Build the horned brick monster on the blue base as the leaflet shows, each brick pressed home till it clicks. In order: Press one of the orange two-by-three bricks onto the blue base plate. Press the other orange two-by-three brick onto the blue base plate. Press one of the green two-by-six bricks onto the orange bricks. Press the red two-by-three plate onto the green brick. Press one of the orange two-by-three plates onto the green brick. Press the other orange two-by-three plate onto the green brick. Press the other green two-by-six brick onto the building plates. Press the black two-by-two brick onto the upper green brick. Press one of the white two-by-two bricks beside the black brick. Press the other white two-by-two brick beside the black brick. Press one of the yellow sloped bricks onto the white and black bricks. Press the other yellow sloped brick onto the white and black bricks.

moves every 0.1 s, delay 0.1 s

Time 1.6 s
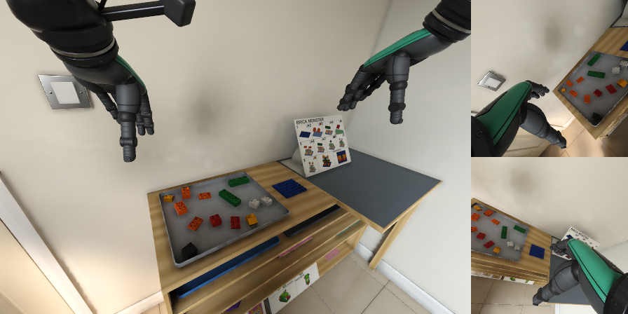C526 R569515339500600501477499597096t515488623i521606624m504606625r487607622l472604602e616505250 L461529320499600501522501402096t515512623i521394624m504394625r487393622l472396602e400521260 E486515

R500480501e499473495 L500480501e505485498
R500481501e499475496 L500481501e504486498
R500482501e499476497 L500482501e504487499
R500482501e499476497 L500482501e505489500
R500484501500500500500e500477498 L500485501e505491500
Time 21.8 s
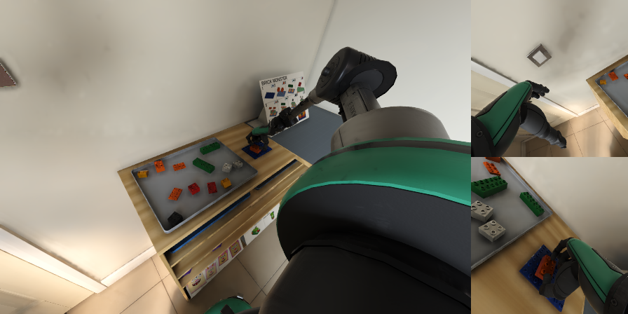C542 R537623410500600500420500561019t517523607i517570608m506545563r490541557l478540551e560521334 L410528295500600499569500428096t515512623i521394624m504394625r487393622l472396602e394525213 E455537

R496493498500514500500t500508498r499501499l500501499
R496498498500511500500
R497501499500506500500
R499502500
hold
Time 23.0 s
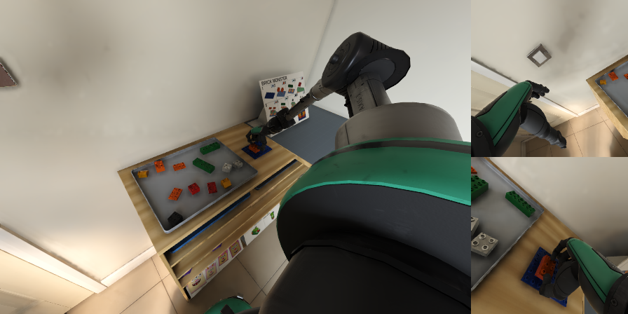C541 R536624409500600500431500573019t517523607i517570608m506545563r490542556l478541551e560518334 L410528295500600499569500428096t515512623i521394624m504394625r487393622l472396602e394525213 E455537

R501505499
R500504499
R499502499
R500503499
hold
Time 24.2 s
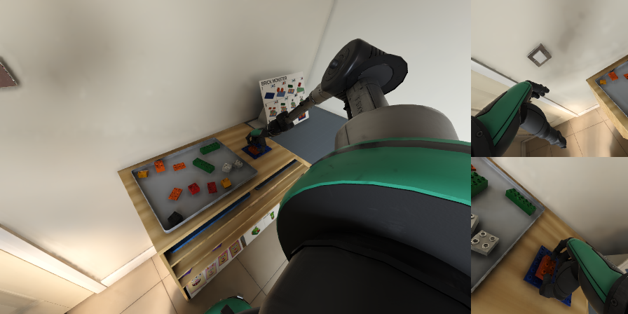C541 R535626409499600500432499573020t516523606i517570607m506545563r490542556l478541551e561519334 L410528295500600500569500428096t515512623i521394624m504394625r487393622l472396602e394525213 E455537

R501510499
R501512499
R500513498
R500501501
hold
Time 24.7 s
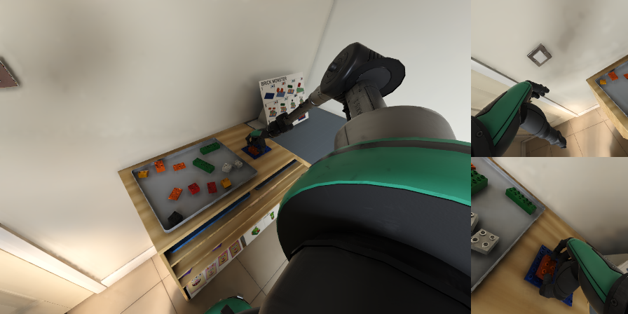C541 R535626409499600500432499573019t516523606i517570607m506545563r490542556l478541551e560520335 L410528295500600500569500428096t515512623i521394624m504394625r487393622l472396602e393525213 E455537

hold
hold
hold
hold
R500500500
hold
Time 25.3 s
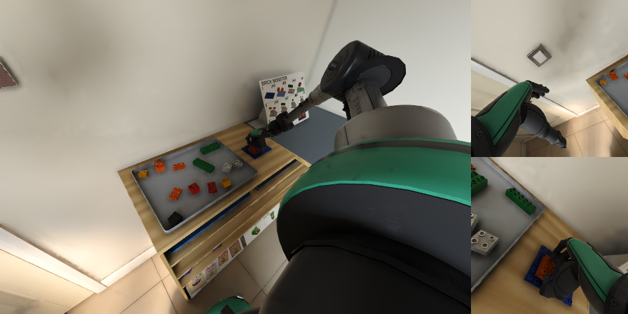C541 R536626409499600500432499573019t516523607i517570608m506545563r490542556l478541551e561520334 L410528295500600500569500428096t515512623i521394624m504394625r487393622l472396602e394525213 E455537

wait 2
Rt501507498i501493498r500501500
R501501499t500503499i500497499
Rt500499500i500501500r500499500
R501501498t500498500r500499500
Rt500497500i500502500
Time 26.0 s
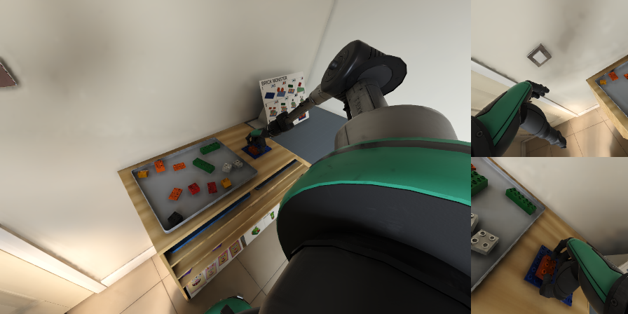C541 R536626409499600500432499573020t516522607i517571607m506545563r490542556l478541551e561520334 L410528295500600500569500428096t515512623i521394624m504394625r487393622l472396602e394525213 E455537

Rt500497500i500503500
hold
Rt499498501
Ri499502501
hold
R501499500
R501492501
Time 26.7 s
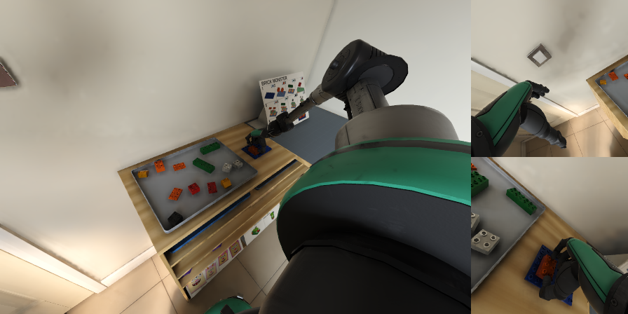C541 R536626409499600500432500573025t515519607i516574608m506545563r490542556l478541551e561519334 L410528295500600500569500428096t515512623i521394624m504394625r487393622l472396602e394525213 E455537

R500483501
R499481500t501501500m500499504r500498502l500499503
R500485499t501501499m500500506r500499506
R500492499m500500506r500499505l501498506
R500497500m500500506l501499503
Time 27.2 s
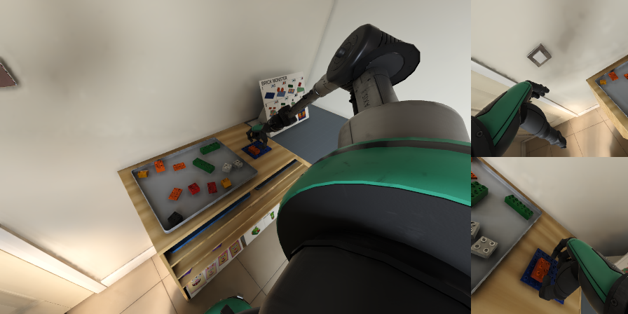C541 R536619409499600500432499573025t516520607i516574608m506544569r490540561l478540554e561514332 L410528295500600500569500428096t515512623i521394624m504394625r487393622l472396602e394525213 E455537

Rm500499505r500500502
Rr500500502l500500502
R500499500m500500502r500500502l501499502
R500495500r500500502l500500502e502497499 L501495499e501501503
R500487500r500500502l500500502e505491498 L501488499e504498506
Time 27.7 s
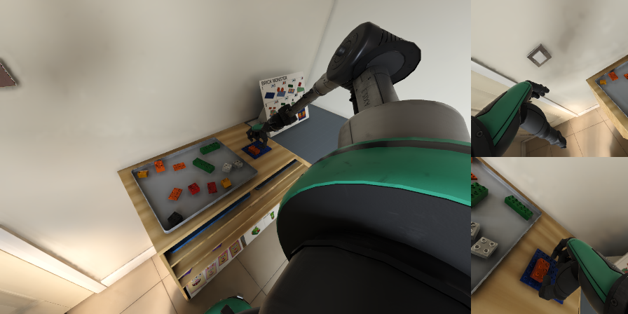C541 R536619409499600500432500573024t516520606i516574608m506544574r490540564l479539558e561514332 L410528295500600500569500428096t515512623i521394624m504394625r487393622l472396602e394526213 E455537

R500480500r500500502e506484497 L501480499e506492505
R500475499501500500500e505479497 L502474499500500501500e507486505
R500472498e504477496 L501472499e507484506
R500476499e502481497 L500478500e506486504
R500483500e501485499 L499484500500500500500e504489502
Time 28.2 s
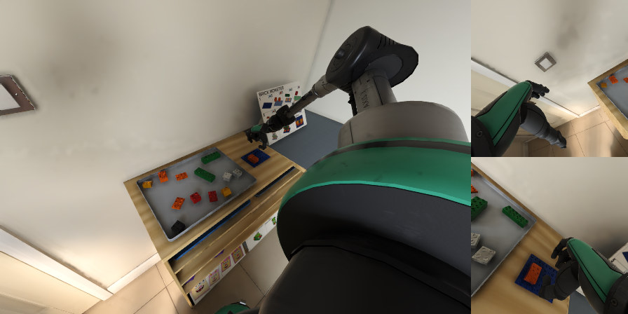C540 R532617412499600501432499573024t516520606i516574608m506544574r490540566l478539559e560514333 L408526298499600500569500428096t515512623i521394624m504394625r487393622l472396602e394530220 E455537

R499482501e501484499 L499482501e505487502
R500481501e501483499 L500480501e505485502
R501481499e501483499 L501481500e505486502
R501481499e502483499 L500482499e505487503
R500481500e502483499 L499482500e505487503
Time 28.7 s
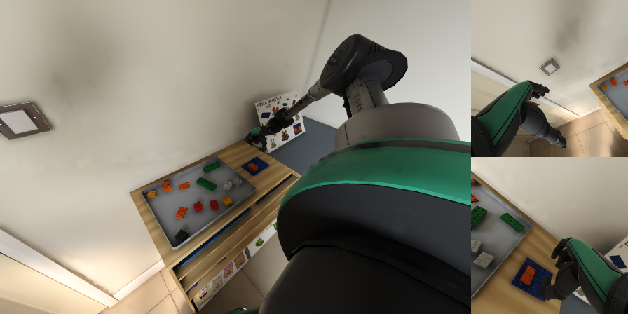C539 R530619415499600501432499573024t516520606i516574608m506544574r490540566l478539559e558517335 L405528300499600500570500428096t515512623i521394624m504394625r487393622l472396602e395535223 E455537

R500485500e501486500 L499485501e504486500
R500493499499500500500e501492501 L499493501e502491499
hold
hold
hold
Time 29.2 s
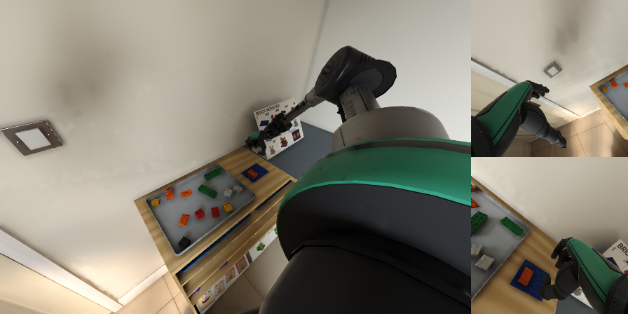C538 R529623415499600500432500573024t516520606i516574608m506544574r490540566l478539559e557520337 L404532302500600500570500428096t515512623i521394624m504394625r487393622l472396602e395539224 E455537

hold
hold
hold
R502498500501498498500
R507498499503494495500
R512497498504490493500
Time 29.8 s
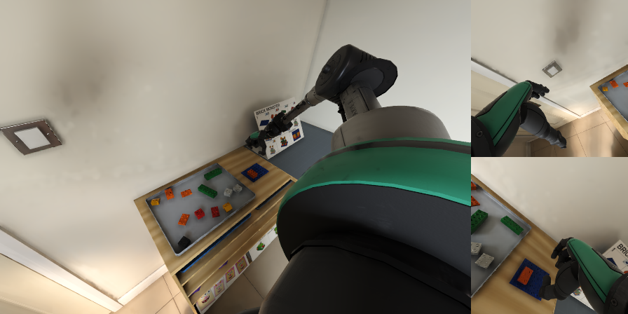C538 R530622415503600502429501570024t516520606i516574608m506544574r490540566l478539559e558519336 L404531302499600500570500428096t515512623i521394624m504394625r487393622l472396602e395538224 E455537

R516495497506486490500
R521494497507482487500
R526493496508478484500
R530493495509474482500e513491492
R534492495510471480500e516491491
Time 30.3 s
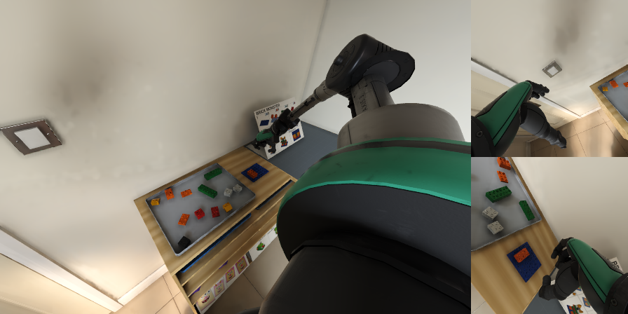C538 R543618414524595521410514541024t516520606i516574608m506544574r490540566l478539559e563515333 L404531302500600500570500428096t515512623i521394624m504394625r487393622l472396602e395538224 E455537

R537493494510467477500e516491490
R539492494510464475500e515490490
R540492493509460474500e516491489
R539493491508457473500e518492487
R537495490507454473500e519494486
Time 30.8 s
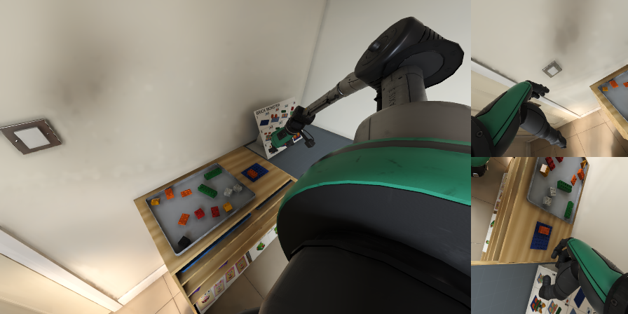C538 R565614412535573559418554482024t516520606i516574608m506544574r490540566l478539559e572510327 L404531302500600500570500428096t515512623i521394624m504394625r487393622l472396602e395538224 E455537

R533497489507451472500e520496485
R529499487506449472500e521498485
R523503485504447472500e521501485
R516506484503445473500e520503485
R509510482503443474500e520506486
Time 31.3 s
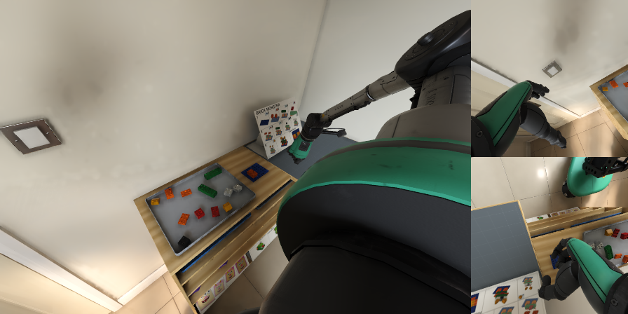C538 R577613405493557582497582443024t516520606i516574608m506544574r490540566l478539559e584510318 L404531302500600500570500428096t515512623i521394624m504394625r487393622l472396602e395538224 E455537

R502513481502442474500e520509486
R495514480502441475500e518511487
R489517478502441476500e517513488
R485518477502441477500e515514489
R481516478503442477500e514515490
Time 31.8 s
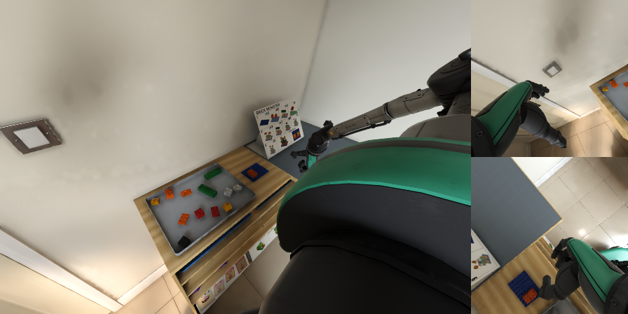C538 R571622393445570546576564493024t516520606i516574608m506544574r490540566l478539559e594516311 L404531302499600500570500428096t515512623i521394624m504394625r487393622l472396602e395538224 E455537

R479517479504443478500e512515491
R477514481505445479500e510515493
R476513482506448480500e508517495
R476511485507451481500e508516494
R477509488508454482500e505515497
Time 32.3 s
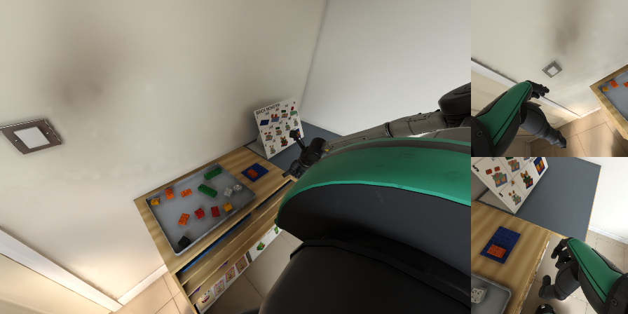C538 R560631381456590498560531574024t516520606i516574608m506544574r490540566l478539559e599525307 L404531302500600500570500428096t515512623i521394624m504394625r487393622l472396602e395538224 E455537

R478506491509458483500e504513498
R479504493509462484500e502512500
R481502495509467486500e503510498
R483501496508472488500e502510499
R485499497508477490500e502508498
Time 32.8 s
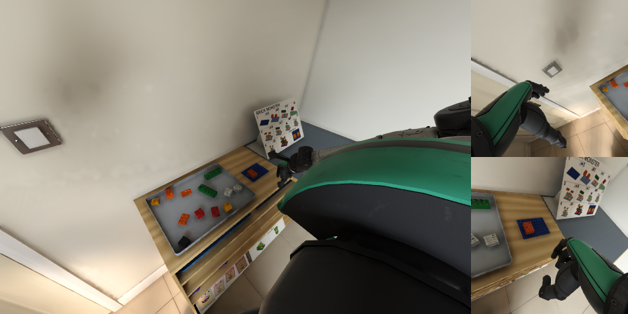C538 R550634377488599493504507600024t516520606i516574608m506544574r490540566l478539559e600531307 L404531302499600500570500428096t515512623i521394624m504394625r487393622l472396602e395538224 E455537

R488498499507481491500e501506499
R491499499505486493500e500504501
R494499500503491496500e500501501
R497499500e501501499
Re500501500
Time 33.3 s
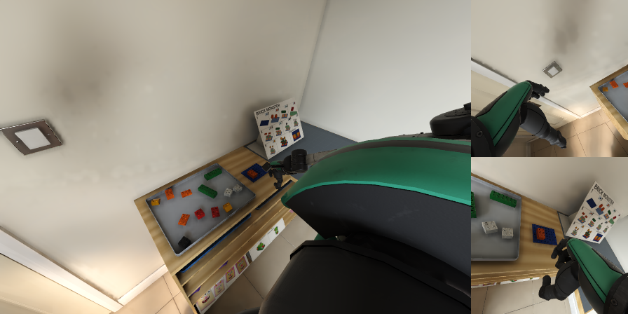C538 R546633377500600500481500598024t516520606i516574608m506544574r490540566l478539559e600534307 L404531302499600500570500428096t515512623i521394624m504394625r487393622l472396602e395538224 E455537

hold
hold
hold
hold
B500500501
B499498507
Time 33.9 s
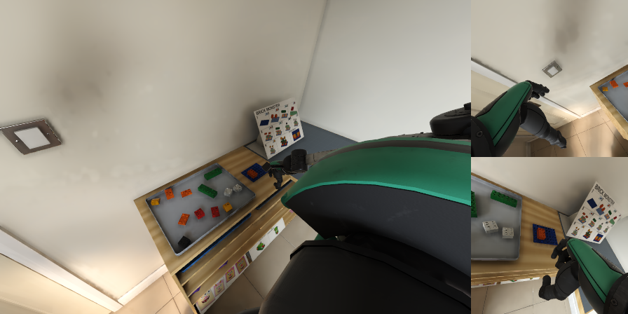C538 R546633377500600500481500598024t516520606i516574608m506544574r490540566l478539559e600534307 L404531302499600500570500428096t515512623i521394624m504394625r487393622l472396602e395538224 E455537

B498495520
B497491536
B496488549
B496486559
B495484566
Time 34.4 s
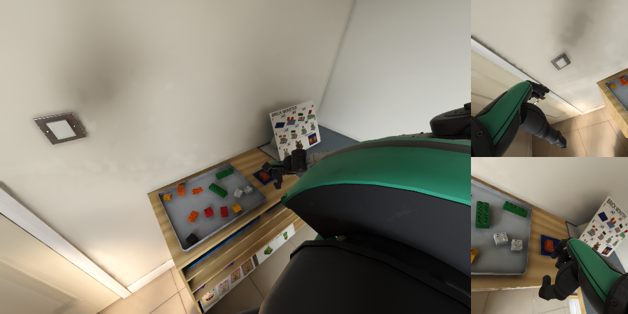C538 R546633377500600500481500598024t516520606i516574608m506544574r490540566l478539559e600534307 L404531302499600500570500428096t515512623i521394624m504394625r487393622l472396602e395538224 E455537

R500500500 B495482570
B495483570
B495484566
B495486557
B496489546
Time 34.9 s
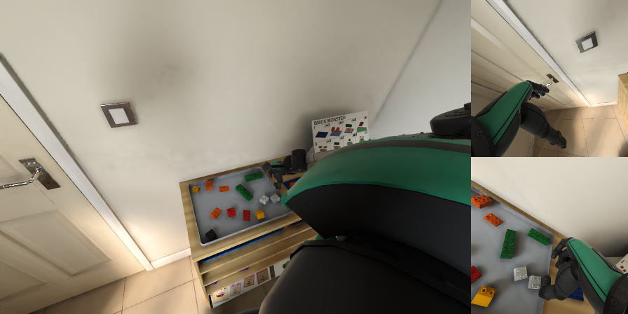C538 R546633377500600499481501598024t516520606i516574608m506544574r490540566l478539559e600534307 L404531302499600500570500428096t515512623i521394624m504394625r487393622l472396602e395538224 E455537

B498493532
B499496516
hold
hold
hold
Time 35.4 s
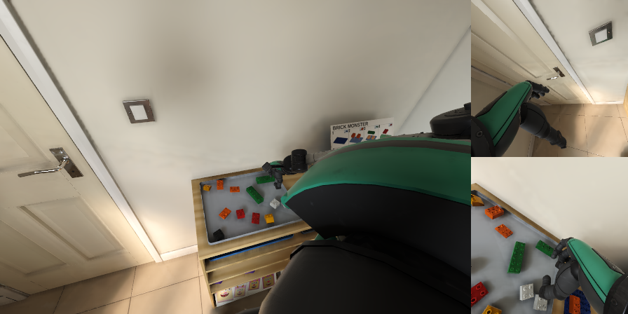C538 R546633377500600499481501598024t516520606i516574608m506544574r490540566l478539559e601534307 L404531302500600500570500428096t515512623i521394624m504394625r487393622l472396602e395538224 E455537

hold
hold
hold
hold
hold
R491502502
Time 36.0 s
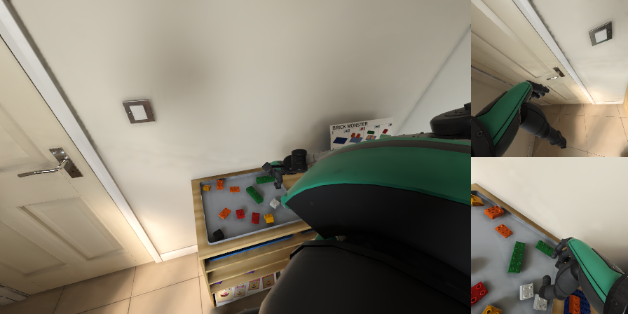C538 R546633377500600499481500598024t516520606i516574608m506544574r490540566l478539559e601534307 L404531302499600500570500428096t515512623i521394624m504394625r487393622l472396602e395538224 E455537

R479504506
R465507510500501500500
R455509513500502500500
R450510515
R450510514500502499500
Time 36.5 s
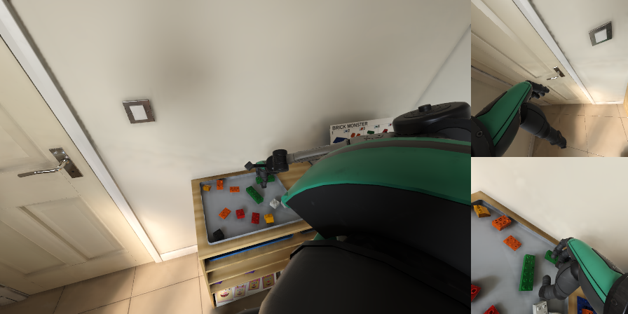C538 R527638383499600499483501599024t516520606i516574608m506544574r490540566l478539559e590540320 L404531302499600500570500428096t515512623i521394624m504394625r487393622l472396602e395538224 E455537

R450511514501502499500
R450510514501502500500
R450510514
R451511514501502500500e456513520
R451512514501502500500
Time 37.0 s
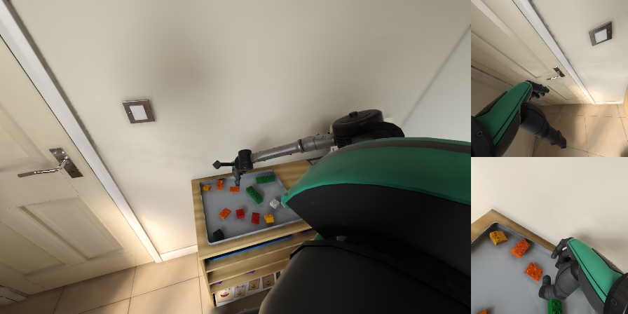C538 R500644391500600499487501599024t516520606i516574608m506544574r490540566l478539559e568550334 L404531302499600500570500428096t515512623i521394624m504394625r487393622l472396602e395538224 E455537

R454513513501502500500
R468516508
R484516504
R496511502
R501506500
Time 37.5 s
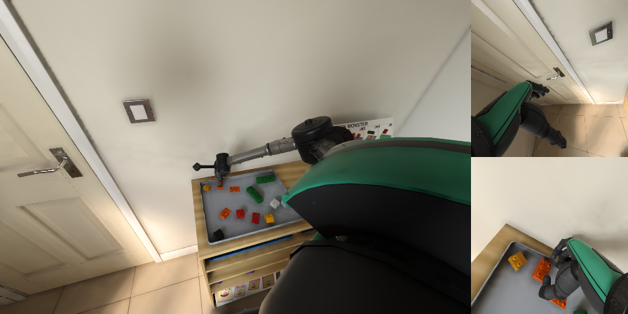C538 R485652395500600500488500599024t516520606i516574608m506544574r490540566l478539559e552556337 L404531302499600500570500428096t515512623i521394624m504394625r487393622l472396602e395538224 E455537

hold
R500500500
hold
hold
hold
hold
